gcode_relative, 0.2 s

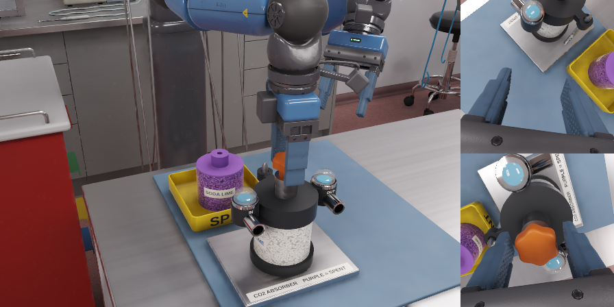R 687 -111 192, 0 0 -100, 97 -24 0, 58. L 597 50 223, 32 -45 -83, -81 -59 0, 59. Base. Camera 1210 -449 555, -79 37 -49, 42 91 0

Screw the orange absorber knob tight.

T1 G91 G1 X-0.7 Y0.2 Z9.7
